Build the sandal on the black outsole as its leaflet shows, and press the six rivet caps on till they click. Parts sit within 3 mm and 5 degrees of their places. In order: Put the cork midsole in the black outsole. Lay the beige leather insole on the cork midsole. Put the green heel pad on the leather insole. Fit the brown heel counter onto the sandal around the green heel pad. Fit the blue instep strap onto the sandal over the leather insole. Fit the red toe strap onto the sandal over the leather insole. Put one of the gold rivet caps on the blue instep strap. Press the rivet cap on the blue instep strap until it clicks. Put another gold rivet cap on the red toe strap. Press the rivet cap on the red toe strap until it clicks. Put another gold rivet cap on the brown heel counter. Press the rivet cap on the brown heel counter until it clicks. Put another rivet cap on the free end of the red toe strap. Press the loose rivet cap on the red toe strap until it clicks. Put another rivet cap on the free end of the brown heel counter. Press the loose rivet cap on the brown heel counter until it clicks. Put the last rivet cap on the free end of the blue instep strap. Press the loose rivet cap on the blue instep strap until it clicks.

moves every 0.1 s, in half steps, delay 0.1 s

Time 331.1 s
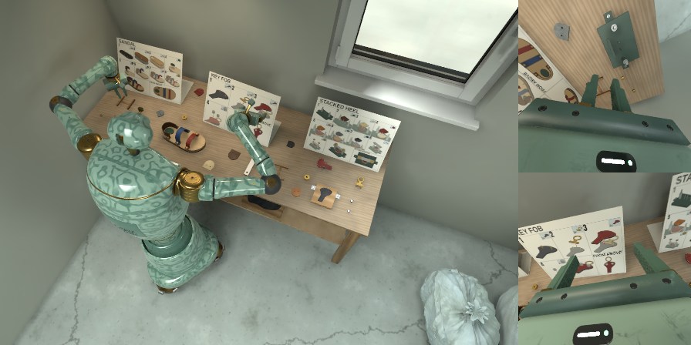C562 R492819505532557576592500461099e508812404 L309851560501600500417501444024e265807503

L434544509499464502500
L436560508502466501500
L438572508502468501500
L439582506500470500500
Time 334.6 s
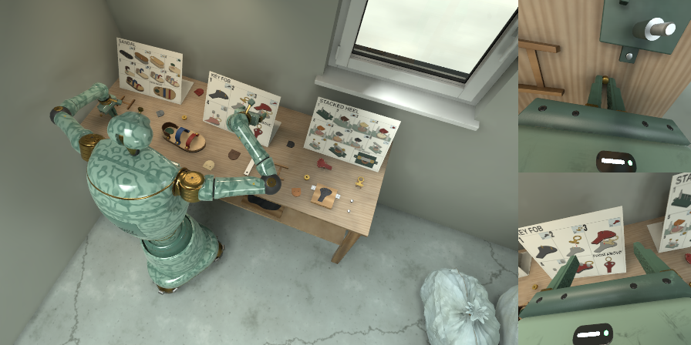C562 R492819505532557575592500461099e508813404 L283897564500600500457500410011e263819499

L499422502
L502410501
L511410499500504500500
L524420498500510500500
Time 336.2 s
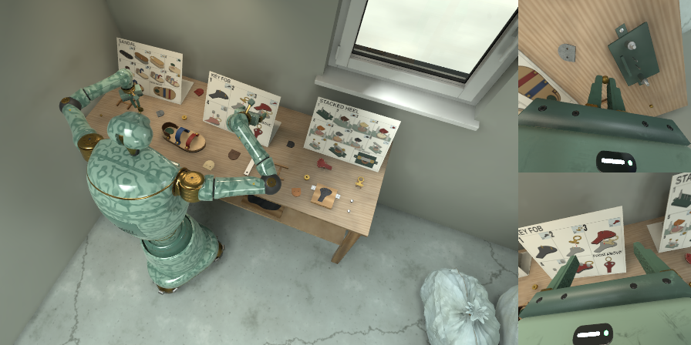C562 R492819505532557575592500461099e508812404 L328870558500600500408500461011e274814509

L587500486501538498500
L587502486499540497500
L587506487499540497500
L587510487500540500500
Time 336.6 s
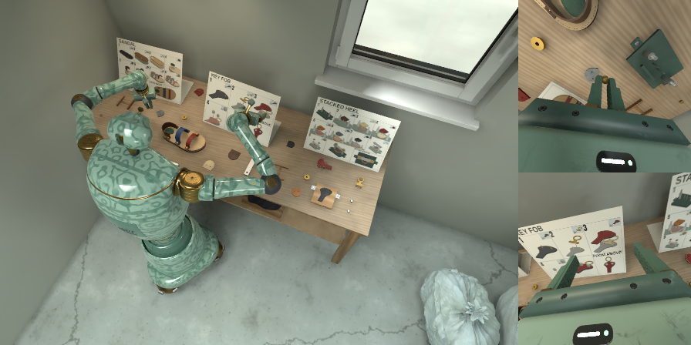C562 R492819505532557575592500461099e508812404 L349870555500600500400500492011e288817517

L585516487500538500500
L586520485501538498500
L585528487501540498500
L587534486501540498500
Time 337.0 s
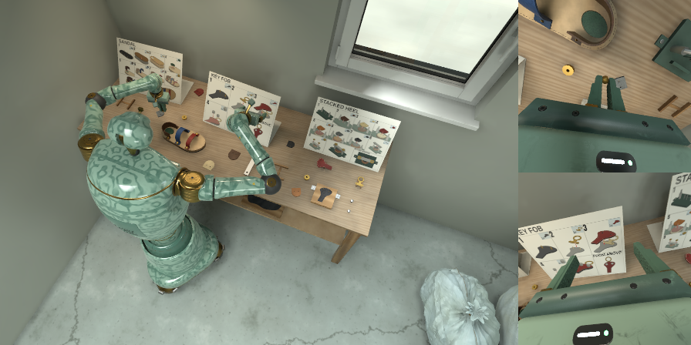C562 R492819505532557575592500461099e508812404 L367875553500600500402500521011e303821521

L587540486500540500500
L580538487501536498500
L549524492501522498500
L518508496
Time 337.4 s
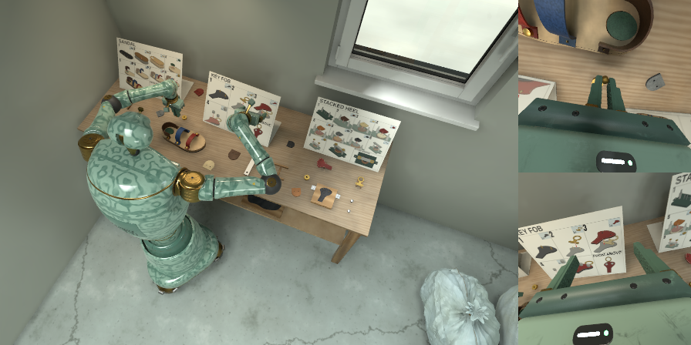C562 R492819505532557575592500461099e508812404 L382882551500600499410500543011e315825522

hold
L498498499500500500500
L497500497
L491510478500502500500
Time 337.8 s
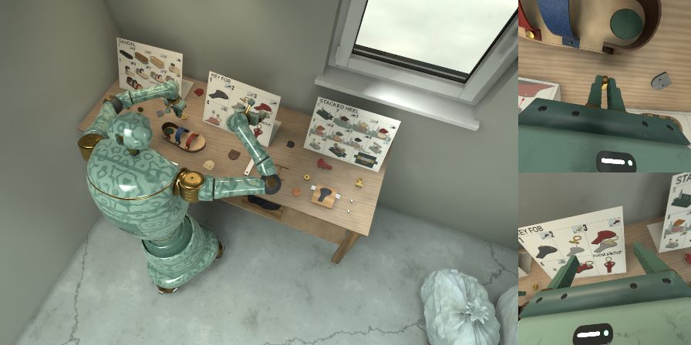C562 R492819505532557576592500461099e508812404 L383882551500600500410500544011e317826521

L483522458
L480526453500502500500
L485524459
L490522473
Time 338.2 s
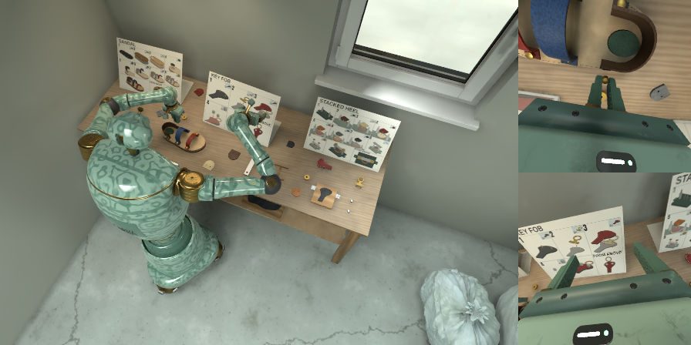C562 R492819505532557576592500461099e508812404 L380886543500600500411500546011e313829521

L496518488
L499514497
L500512500
L500510500
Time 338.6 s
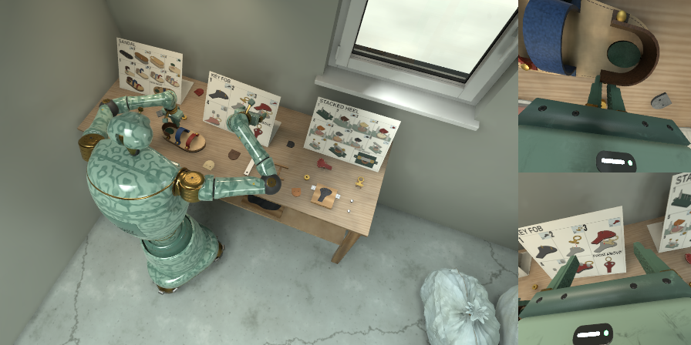C562 R492819505532557576592500461099e508812404 L379891541500600500411500545011e311831520

L498508499
L499504497
hold
L500502500
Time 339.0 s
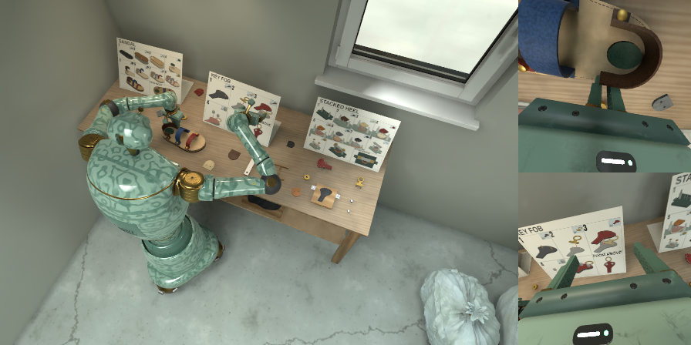C562 R492819505532557576592500461099e508812404 L379892541500600500411500546011e311832519

hold
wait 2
L498500499500500500511
hold
hold
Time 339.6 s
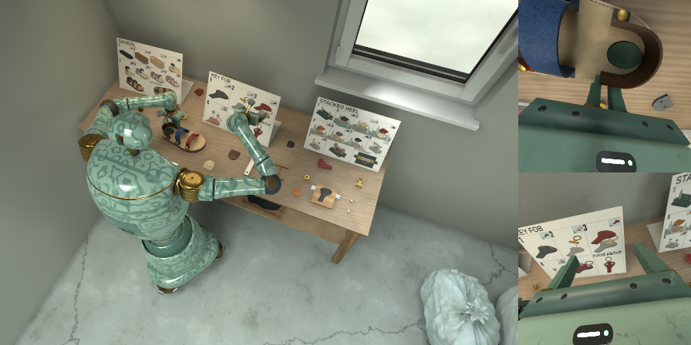C562 R492819505532557576592500461099e508812404 L379892541500600500411500546022e311832519

hold
L500496500
L500486500
L500478500
L500482500
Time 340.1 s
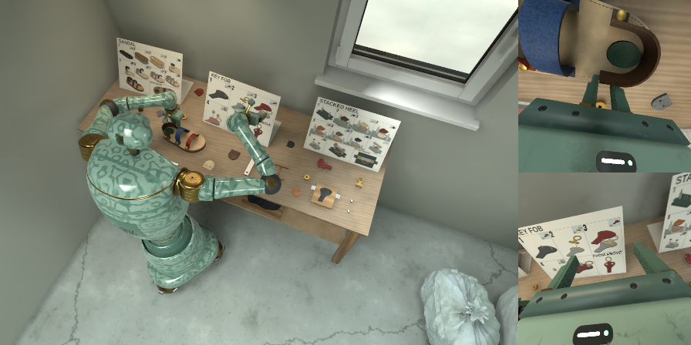C562 R492819505532557576592500461099e508812404 L379890541500600500411500546022e311830520

L500492500
hold
L500500500500500500478
hold
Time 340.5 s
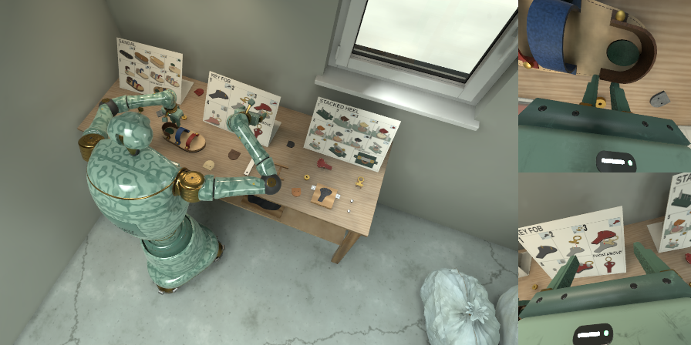C562 R492819505532557576592500461099e508812404 L379889541500600500411500546020e311830520

hold
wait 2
L499504497
L499510497
L498516499
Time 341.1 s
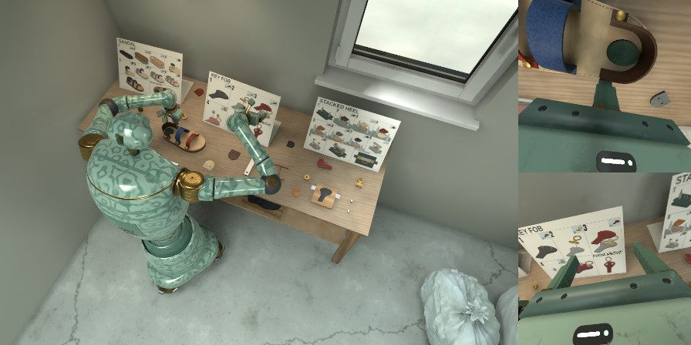C562 R492819505532557576592500461099e508812404 L379889541500600500411500546000e311831520

L500516500
L500524500
L500530500
hold
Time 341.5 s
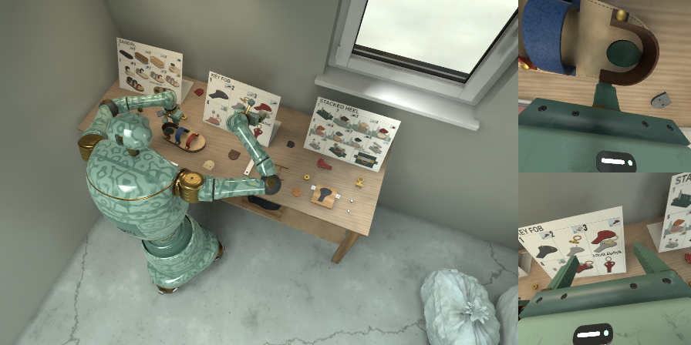C562 R492819504532557576592500461099e508812404 L379890541500600500411500546000e311831520

L501526498500500500500
L500508500
L500490500500500500522
L500488500
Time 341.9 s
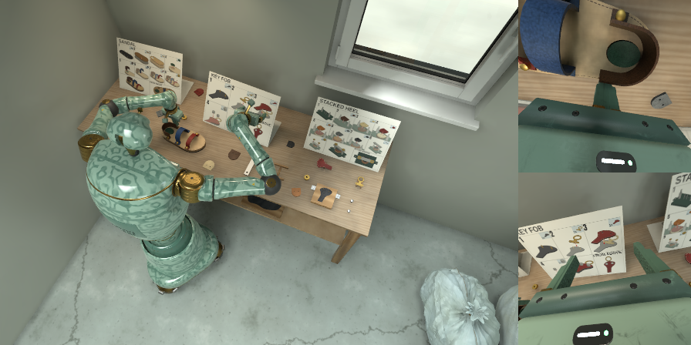C562 R492819504532557576592500461099e508813404 L379890541500600500411500546000e311831520

L501490498
L499496497
hold
L500510500
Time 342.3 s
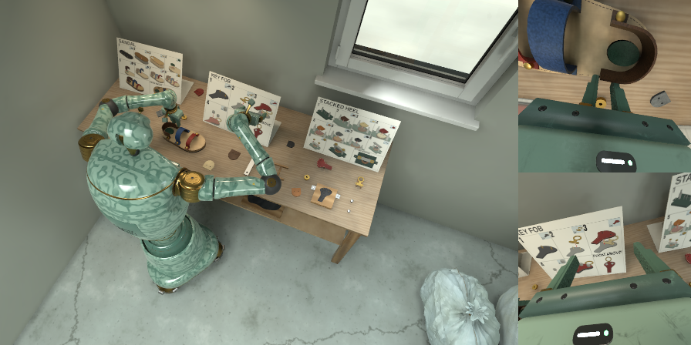C562 R492819504532557576592500461099e508812404 L379889541500600500411500546022e311830520

L500518500
L499516497
L499508497
L500502500
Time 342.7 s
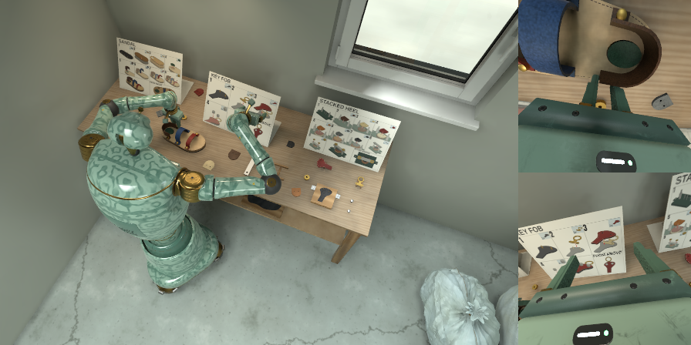C562 R492819505532557576592500461099e508812404 L379892541500600500411500546022e311832519

hold
hold
L498500499500500500478
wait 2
L501498498
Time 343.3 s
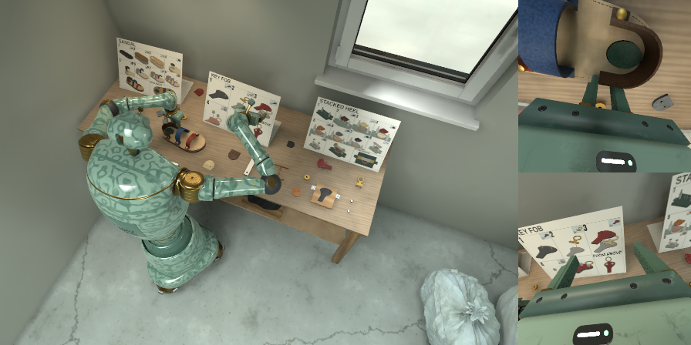C562 R492819505532557576592500461099e508812404 L379892541500600500411500546022e311832519

hold
hold
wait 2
L500494500
L500492500
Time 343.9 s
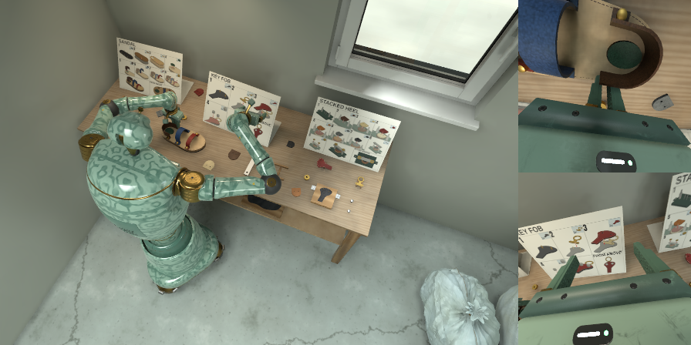C562 R492819505532557576592500461099e508812404 L379892541500600500411500546011e311832519

L500492500
hold
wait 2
L498500499
L498504499500500500513
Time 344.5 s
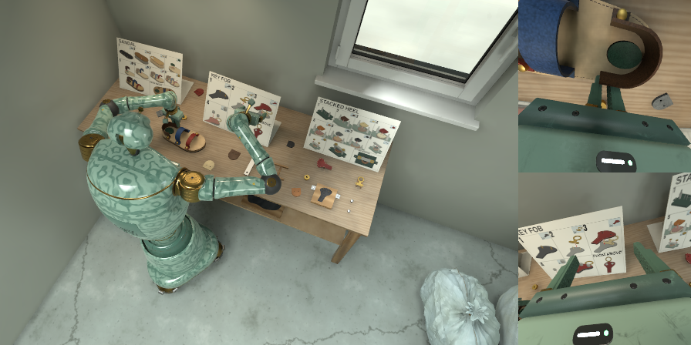C562 R492819505532557576592500461099e508812404 L379891541500600500411500546011e311831520

hold
hold
L501500498
hold
hold
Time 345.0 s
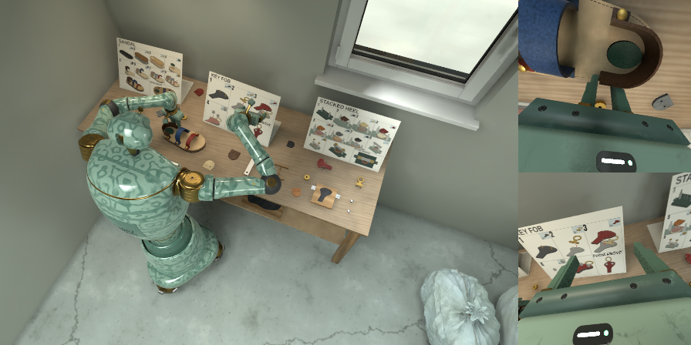C562 R492819505532557576592500461099e508812404 L379892541500600500411500546024e311832519

hold
L497476503
L490458511
L468464538
L446484566
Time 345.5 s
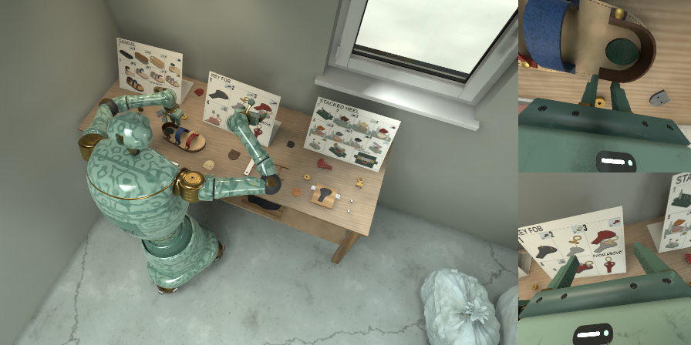C562 R492819505532557576592500461099e508812404 L378887543500600500411500546024e309828520

L432496582
L427500585
L422500579500498500500
L418498573
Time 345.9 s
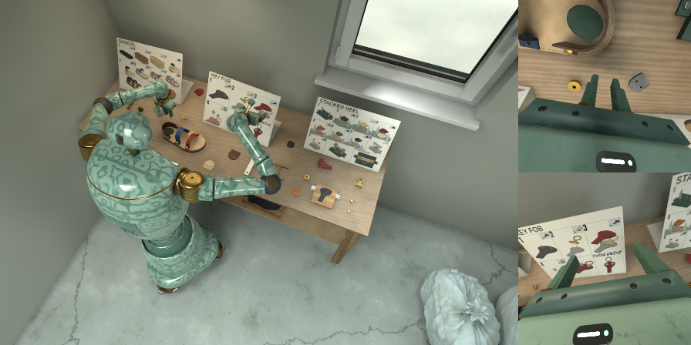C562 R492819505532557576592500461099e508812404 L364886559500600500411500546024e303827519

L412500565
L407500557
L399498548
L395498540
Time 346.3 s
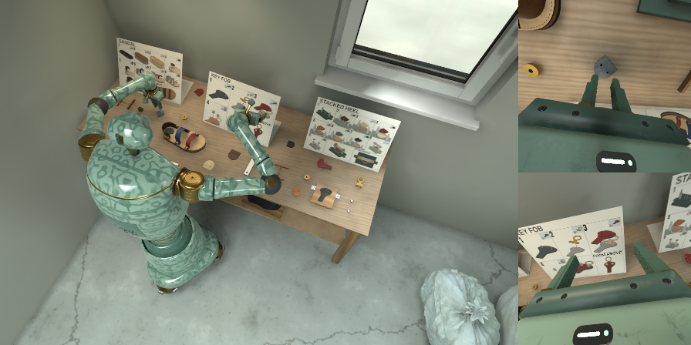C562 R492819505532557576592500461099e508812404 L345885572500600500411500545024e296826518

L394500531
L392500524
L390498517
L389498510500498500500
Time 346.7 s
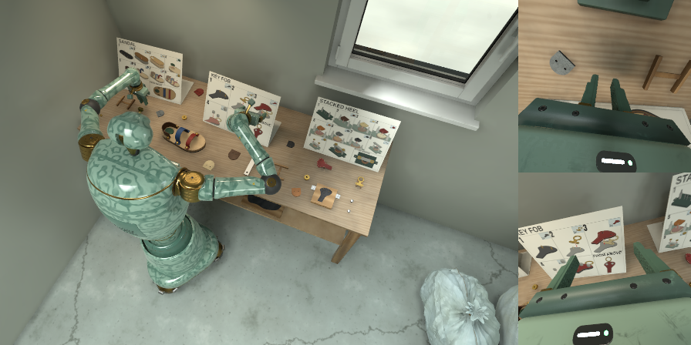C562 R492819505532557576592500461099e508812404 L325885578500600500411500545024e289826516

L389498502
L389498496
L388500487
L389500479
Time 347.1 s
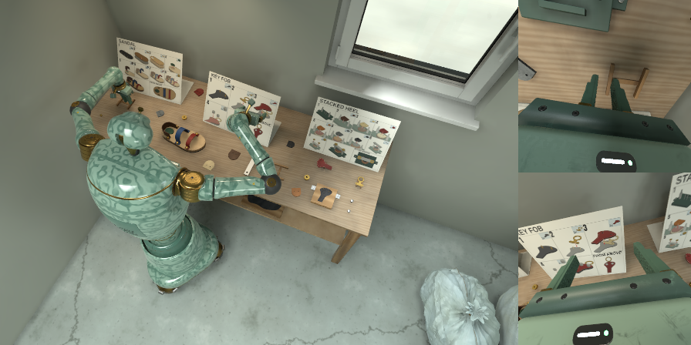C562 R492819505532557576592500461099e508812403 L299885579501600500410500544024e276824509

L391498473
L392498469
L393498467
L401498468
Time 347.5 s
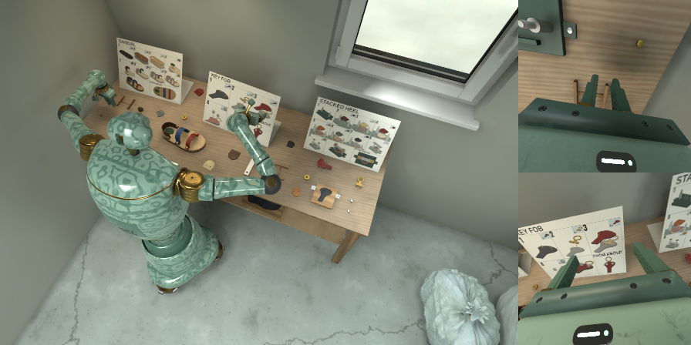C562 R492819505532557576592500461099e508812404 L279885574500600500410500544024e268822503

L435498480
L475498492
hold
hold
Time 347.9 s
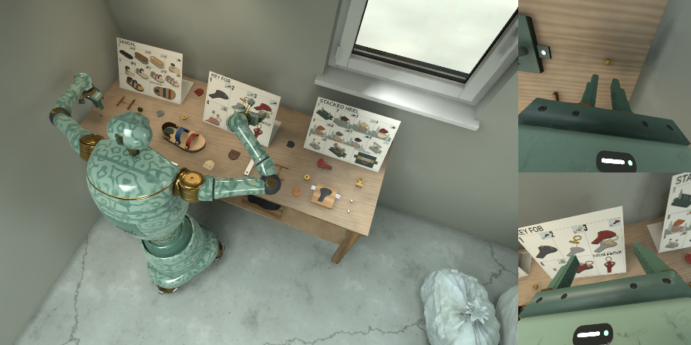C562 R492819505532557576592500461099e508812403 L265885569500600501410500544024e262820498

L493528489499498502500
L488554481
L487556483
L491542489
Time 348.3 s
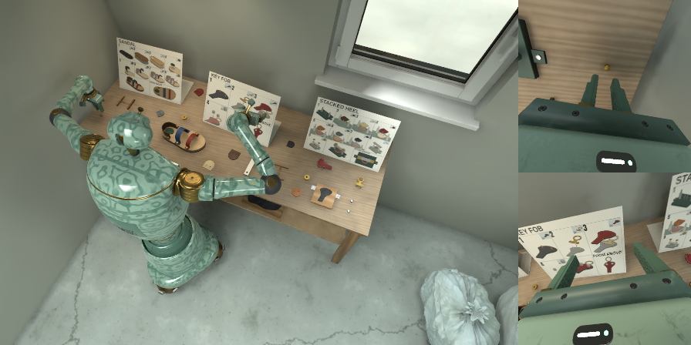C562 R492819505532557576592500461099e508812404 L263892567499600500410499544024e262822497

L498532493
L499524496
L501514498
hold
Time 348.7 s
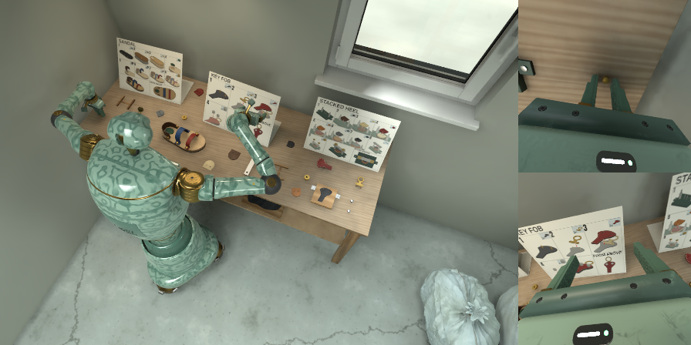C562 R492819505532557576592500461099e508812404 L263898566499600500410499544024e262824497

L500504500498500499500
hold
hold
L499500502
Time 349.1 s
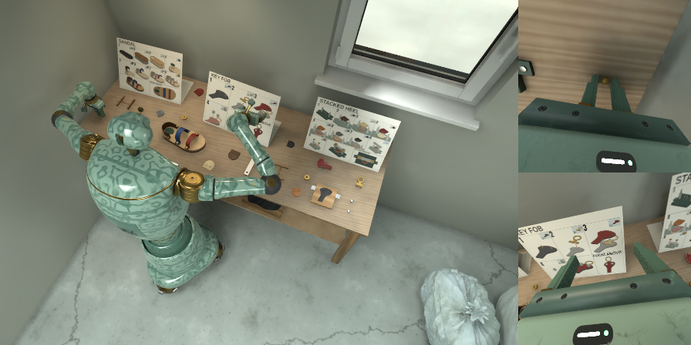C562 R492819504532557576592500461099e508812404 L263898566500600500410500544023e263824497

L499496502
L499496502
hold
hold
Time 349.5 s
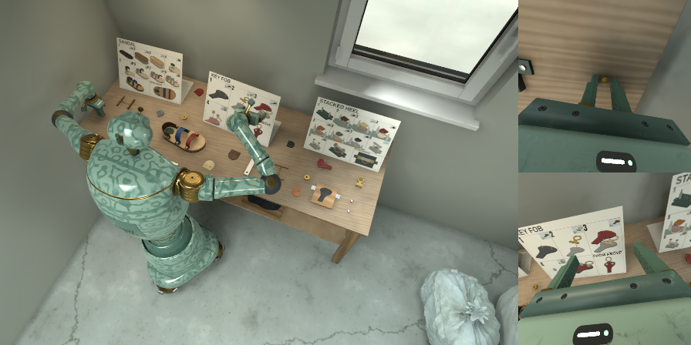C562 R492819505532557576592500461099e508812404 L262898567500600500410500544024e263824497

L500498500500500500476
hold
hold
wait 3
L500476500
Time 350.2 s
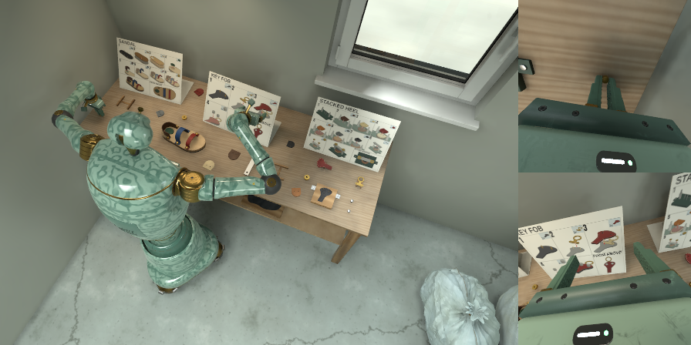C562 R492819505532557576592500461099e508812404 L262898567500600500410500544011e263824497

L506456502
L533456509
L563472520
L588486528
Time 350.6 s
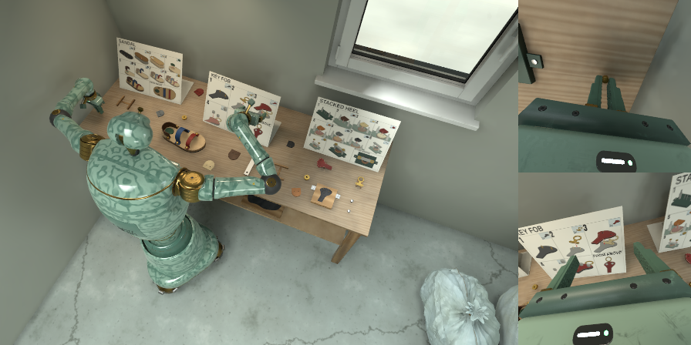C562 R492819504532557576592500461099e508812404 L267891568500600500410500544011e263822498

L602492531
L608494531e546508537
L610494529502500501500
L609494527
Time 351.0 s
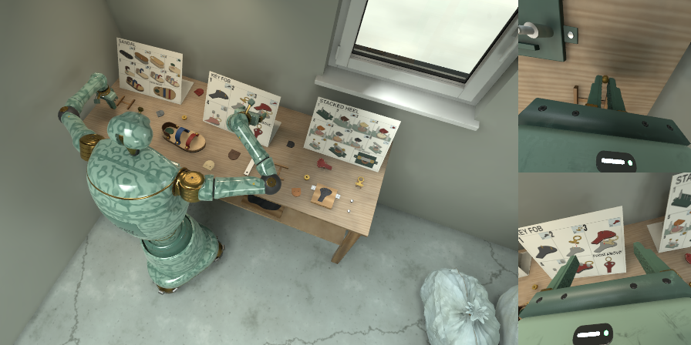C562 R492819505532557575592500461099e508812404 L285889574500600499410500543011e270824504

L609494521
L609494516
L611494510
L613494505
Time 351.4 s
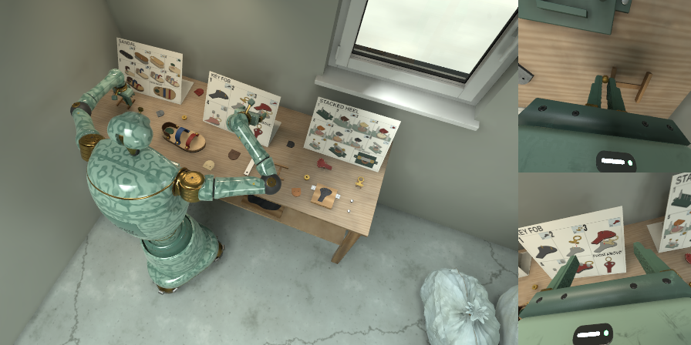C562 R492819505532557575592500461099e508812404 L308888579499600500410500543011e282826512

L613492498
L610492493
L610492489
L611492483
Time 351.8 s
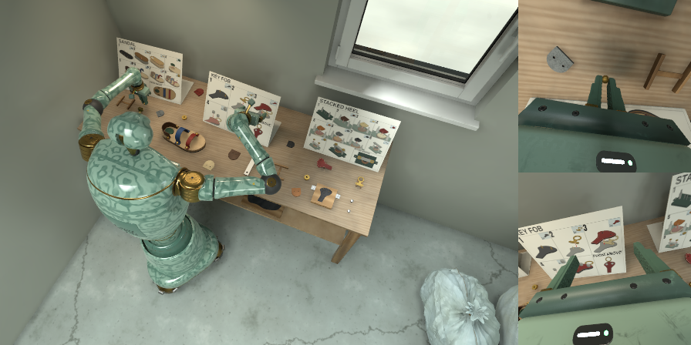C562 R492819505532557575592500461099e508812404 L334887579499600500410500543011e298827518

L611492479
L607492471
L605492466
L602492461e555494506
